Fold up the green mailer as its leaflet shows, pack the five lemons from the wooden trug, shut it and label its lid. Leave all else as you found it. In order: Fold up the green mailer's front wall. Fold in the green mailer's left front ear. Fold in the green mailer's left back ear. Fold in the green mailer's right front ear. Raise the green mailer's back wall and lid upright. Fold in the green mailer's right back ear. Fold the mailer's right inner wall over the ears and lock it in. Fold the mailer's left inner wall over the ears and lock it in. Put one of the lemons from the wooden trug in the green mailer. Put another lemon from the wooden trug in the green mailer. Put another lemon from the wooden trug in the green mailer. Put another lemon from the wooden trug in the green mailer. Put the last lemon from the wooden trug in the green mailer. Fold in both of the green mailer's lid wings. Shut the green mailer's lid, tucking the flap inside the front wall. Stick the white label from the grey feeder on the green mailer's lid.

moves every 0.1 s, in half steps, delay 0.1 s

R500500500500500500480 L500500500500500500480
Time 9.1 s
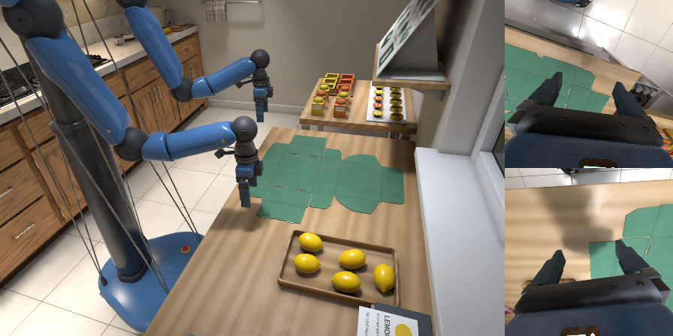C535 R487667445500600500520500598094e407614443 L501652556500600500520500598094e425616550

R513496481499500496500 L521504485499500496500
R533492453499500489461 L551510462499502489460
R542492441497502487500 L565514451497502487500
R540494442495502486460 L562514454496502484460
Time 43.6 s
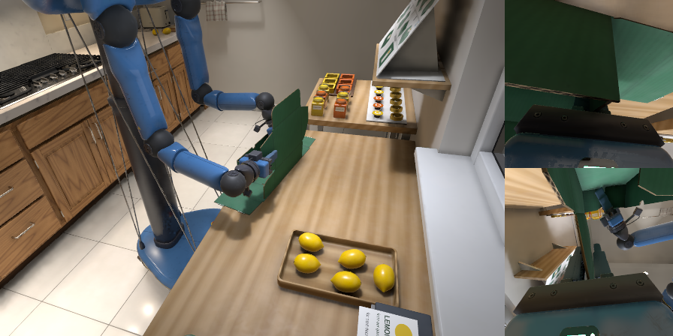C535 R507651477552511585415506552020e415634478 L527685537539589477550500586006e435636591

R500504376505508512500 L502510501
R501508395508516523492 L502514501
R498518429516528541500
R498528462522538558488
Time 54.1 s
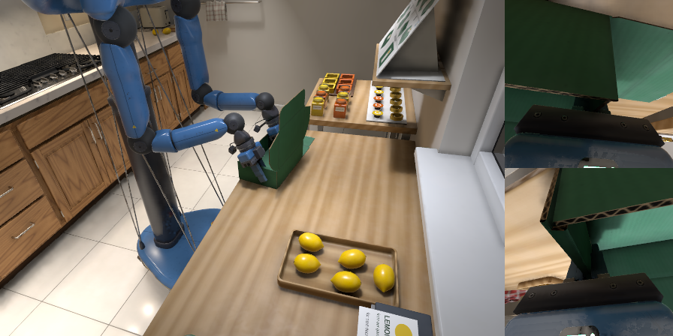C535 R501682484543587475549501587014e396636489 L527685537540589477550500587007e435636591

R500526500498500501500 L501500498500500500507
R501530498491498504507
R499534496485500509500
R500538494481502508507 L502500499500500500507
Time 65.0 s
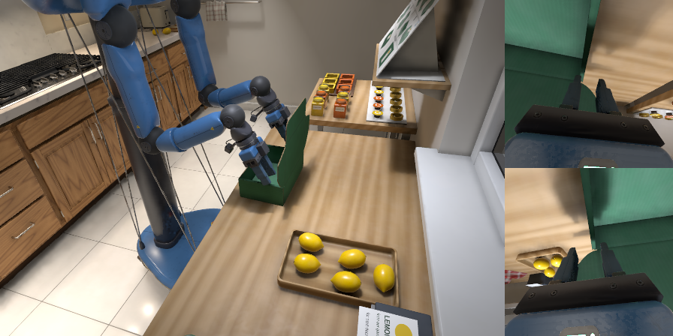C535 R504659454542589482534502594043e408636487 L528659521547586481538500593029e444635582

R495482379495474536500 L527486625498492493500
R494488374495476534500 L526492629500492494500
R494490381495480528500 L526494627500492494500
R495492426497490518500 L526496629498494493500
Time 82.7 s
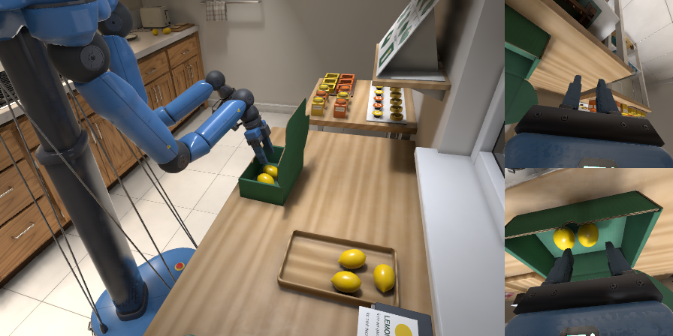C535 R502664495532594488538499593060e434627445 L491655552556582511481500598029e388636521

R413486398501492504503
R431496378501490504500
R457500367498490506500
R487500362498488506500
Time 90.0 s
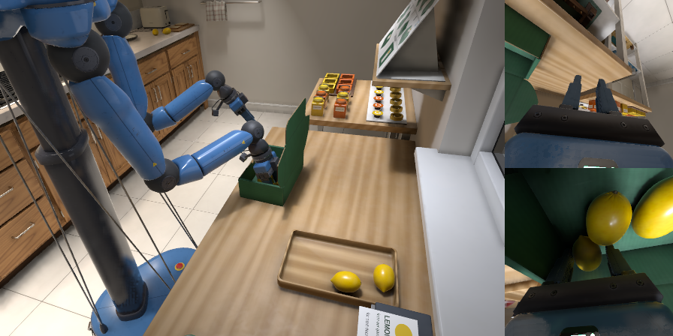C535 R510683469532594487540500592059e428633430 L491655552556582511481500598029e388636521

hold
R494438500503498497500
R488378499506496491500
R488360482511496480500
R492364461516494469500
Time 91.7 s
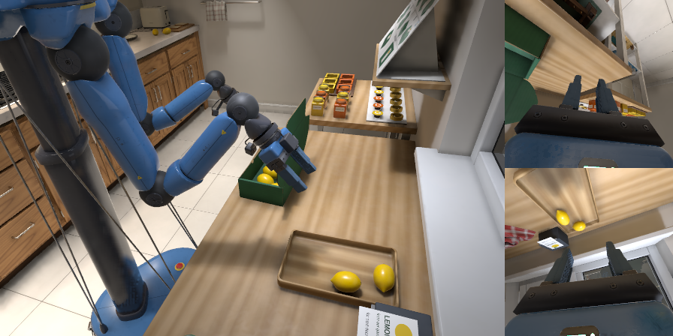C535 R529628398559577474546496589062e434632414 L491655552556582511481500598029e388636521

R560588406489500543500
R556594420494498546500
R545586439498498545500
R532574457503498542500
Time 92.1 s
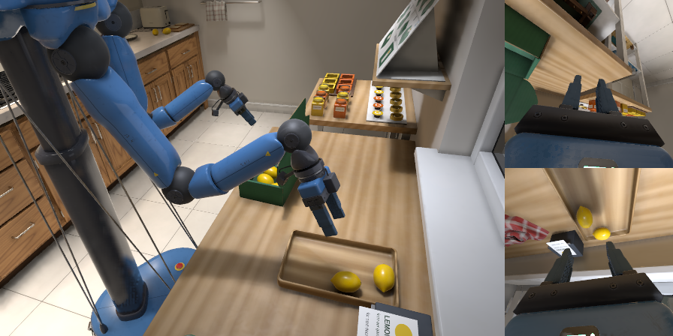C535 R542648379531590468544516589062e453624408 L491655552556582511481500598029e388636521

R528566466506496541500
R519548474504498530500
R507520487501500513500
hold
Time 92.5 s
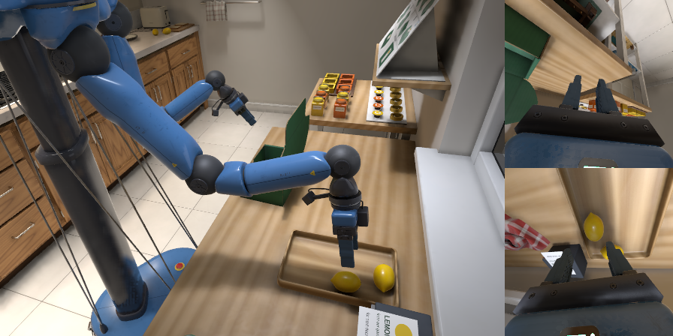C535 R547660372507596472537524590062e465615404 L491655552556582511481500598029e388636521

R498498501500498500500
hold
hold
R506536500500502500505
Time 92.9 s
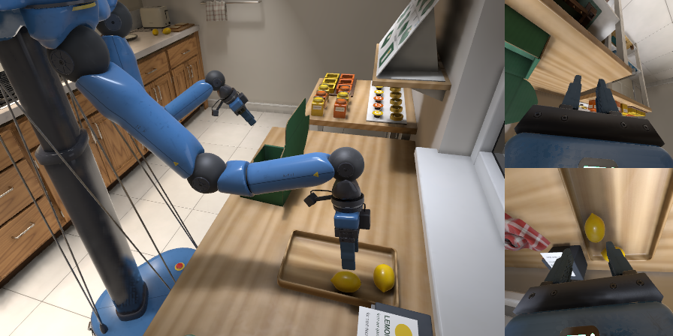C535 R547660372508596472536524590062e465615404 L491655552556582511481500598029e388636521

R509570496500504500500
R507576498
R502568499500500500497
R499556502500500500497
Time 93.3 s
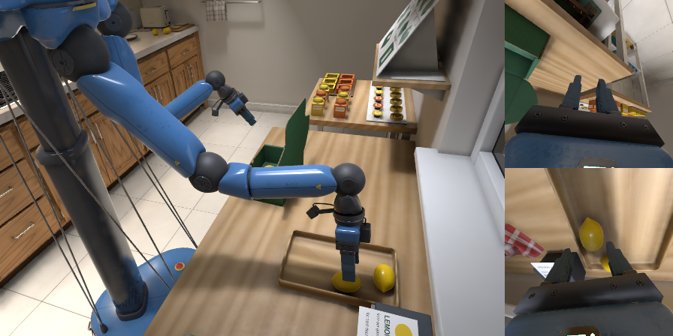C535 R548674372506596471538524589067e466614404 L491655552556582511481500598029e388636521

R499542502
R500522500501500498497
hold
hold
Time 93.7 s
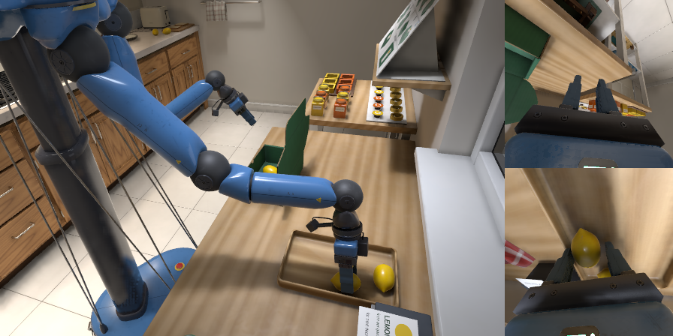C535 R548682372507596472538524589059e467614404 L491655552556582511481500598029e388636521

hold
hold
R500500500500500500497
R500500500500500500497
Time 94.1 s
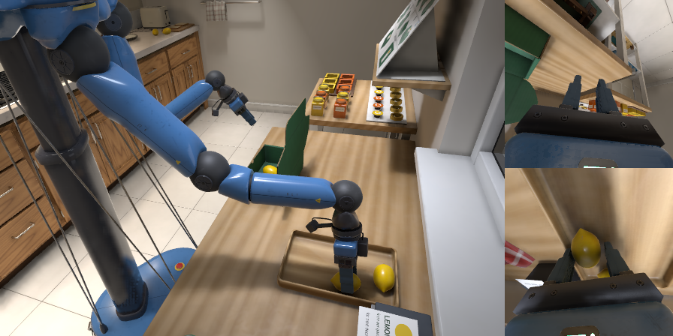C535 R548682372507596472538524589054e467614403 L491655552556582511481500598029e388636521

R500498500500500500497
R500498500500500500497
R500500500500500500497
R500500500500500500497
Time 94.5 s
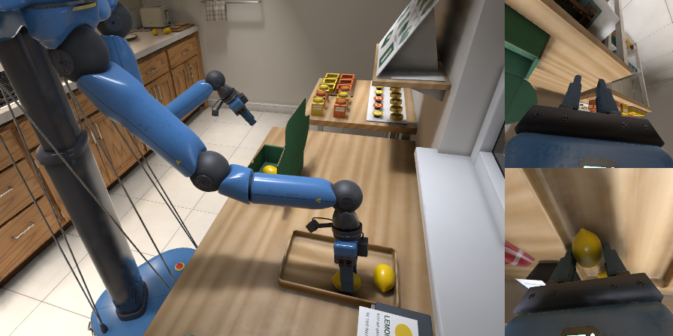C535 R548682372507596472538524589049e467614403 L491655552556582511481500598029e388636521

R499500502500500500497
R498494501500500500497
R496460499498500493497
R490422499498502483497
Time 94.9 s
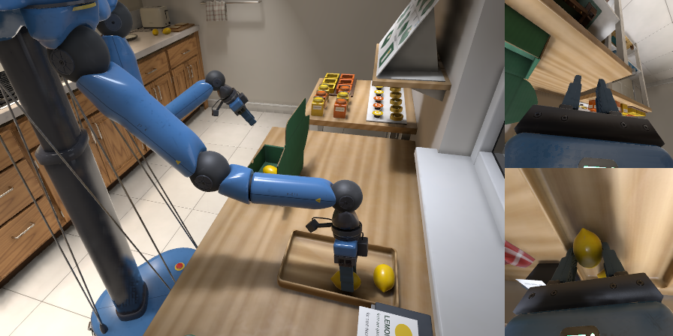C535 R548680372508596471538524589047e465615404 L491655552556582511481500598029e388636521

R469422508498504477497
R448442515497506472497
R437456521496508468497
R414462529498510468497
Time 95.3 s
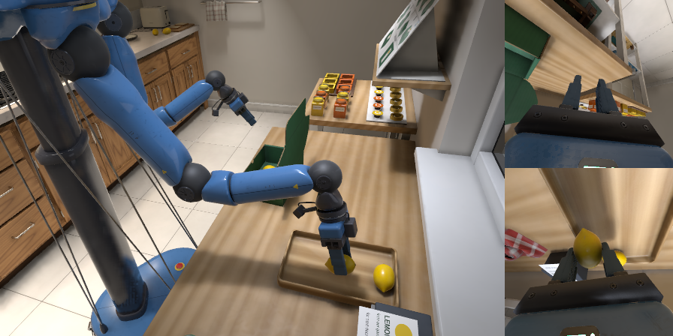C535 R540665374525592469545517587046e446628408 L491655552556582511481500598029e388636521

R390468539501510473497
R382474556504510478497
R386478573507506483497
R399482593507498487497
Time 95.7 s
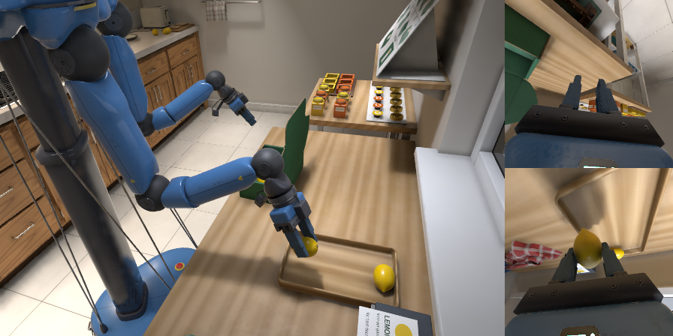C535 R520659383539586468553508584046e423635413 L491655552556582511481500598029e388636521

R416484608510492492497
R429488620512488495497
R441492629511482497497
R452494636513478499497
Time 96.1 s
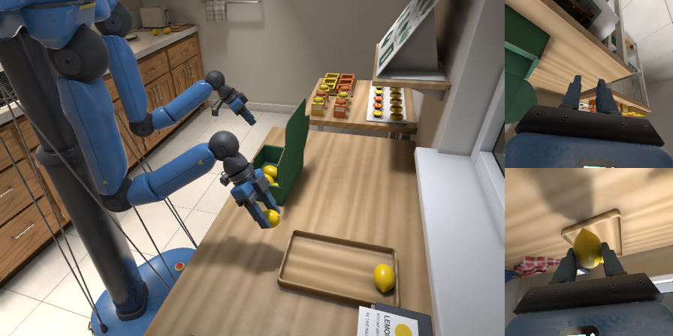C535 R499654410548585477548497588046e397635413 L491655552556582511481500598029e388636521

R459496638515476500497
R470498643515476500497
R483500644512478501497
R503502644512484503497
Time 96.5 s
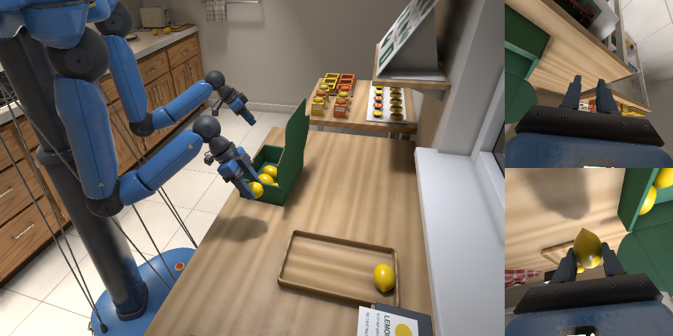C535 R492653436551586491534489593046e396635409 L491655552556582511481500598029e388636521

R525506641511490505497
R551512629509498506497
R573518614504506509500
R584530599496512515500
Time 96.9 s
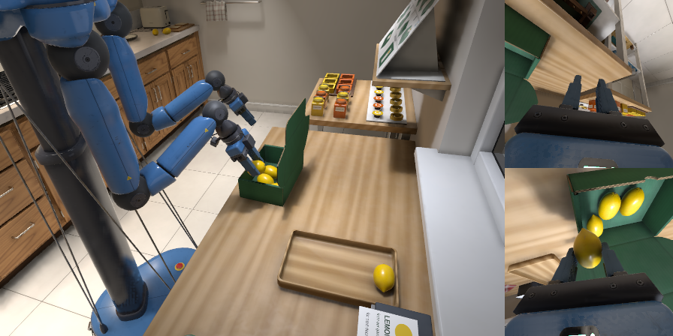C535 R497655466549587501528484595046e412636419 L491655552556582511481500598029e388636521

R584540582491512520500
R566558557489510520497
R542578530487508517497
R522586510491504510497
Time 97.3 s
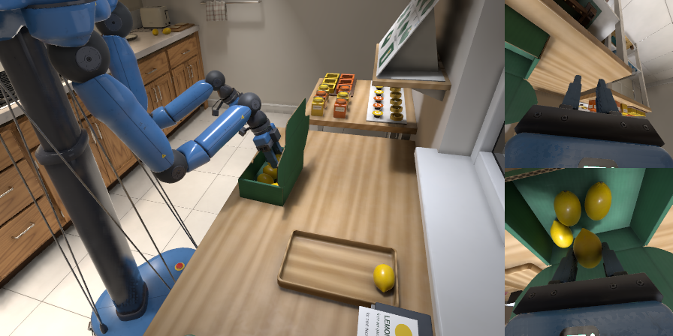C535 R515667485535593489539496592046e437628440 L491655552556582511481500598029e388636521

R513582499497500503514
R505556495
R502522499
hold
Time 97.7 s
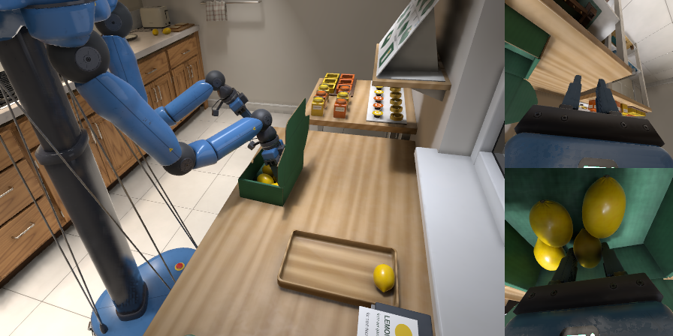C535 R518681485532594486539500592052e438627441 L491655552556582511481500598029e388636521

hold
hold
hold
hold
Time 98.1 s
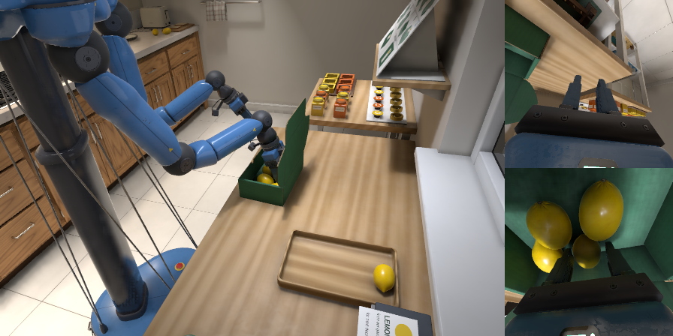C535 R518682485532594486539500592060e438627441 L491655552556582511481500598029e388636521

hold
hold
hold
R493452502
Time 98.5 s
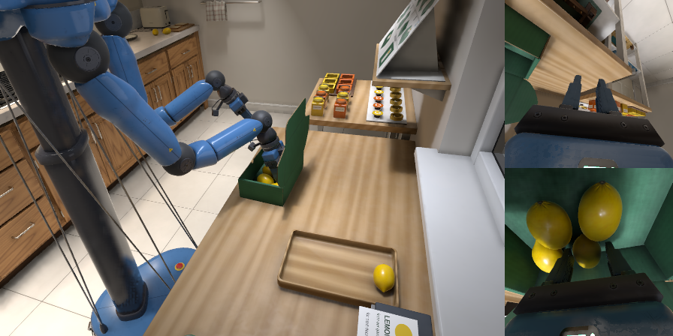C535 R518682485532594486539500592060e438627441 L491655552556582511481500598029e388636521

R485406500
R468408479498494499500
R446434453496486499500
R428462427494480498500
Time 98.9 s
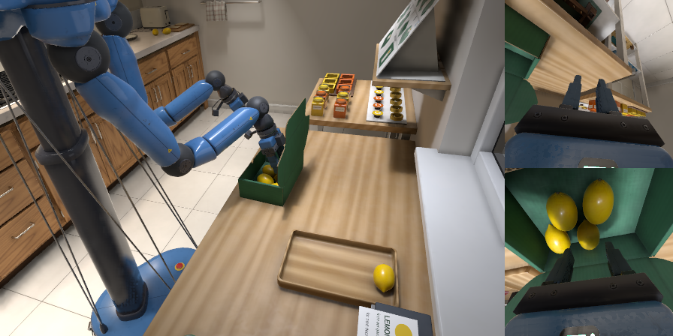C535 R513665482533594487536500593060e433630437 L491655552556582511481500598029e388636521

R419482406492476500500
R433492387490472499500
R454496376488468499500
R483498369486466498500
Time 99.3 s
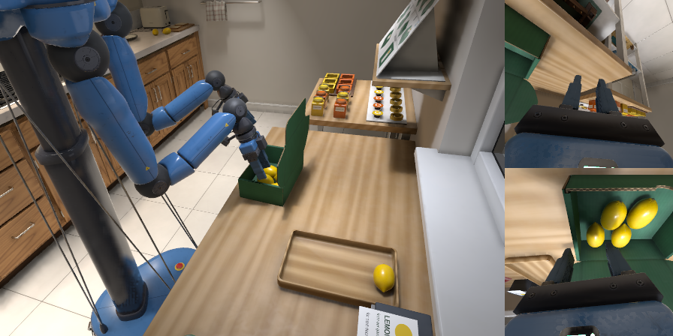C535 R498661460536593489517505598060e415636420 L491655552556582511481500598029e388636521

R510498368486464496500
R528498369486462496500
R542496372486462496500
R555496376486462496500
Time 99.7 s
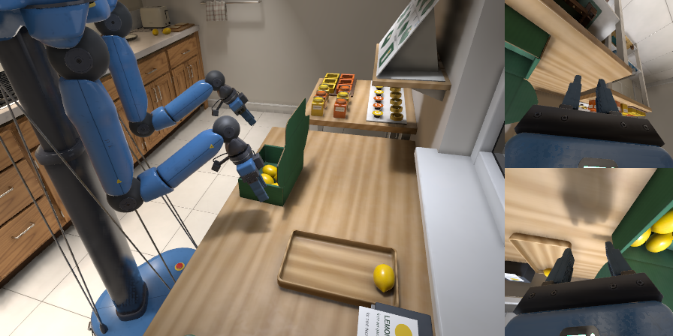C535 R500661432541591492489514598060e405636414 L491655552556582511481500598029e388636521

R565496379485460496500
R576496386485460496500
R584496392485460496500
R594496403486462496500
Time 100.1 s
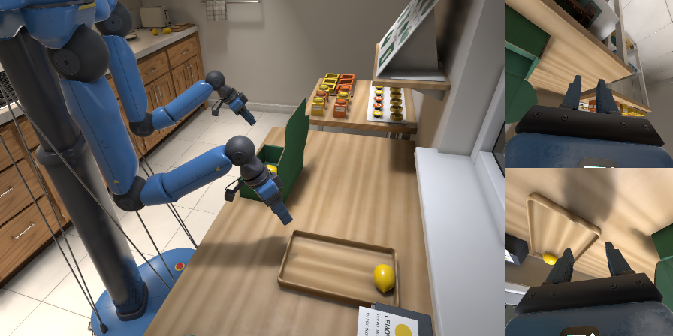C535 R515660406545589496460524589060e417636414 L491655552556582511481500598029e388636521

R602496411486462496500
R611496418486464496500
R615496425488468497500
R619496434488470497500
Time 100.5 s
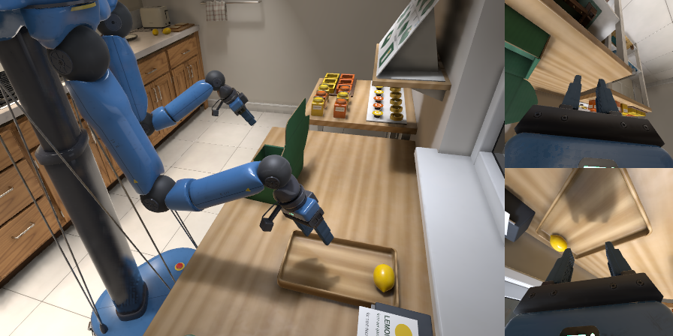C535 R538660387547588501438532572060e440630406 L491655552556582511481500598029e388636521

R621496443488472497500
R614496453492476498500
R606494460492482498500
R580494471495488497500
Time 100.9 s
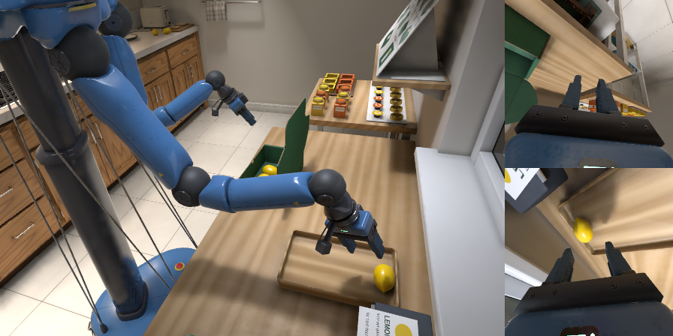C535 R564660375547588505426537556060e463615397 L491655552556582511481500598029e388636521

R537496487
hold
hold
R500498500
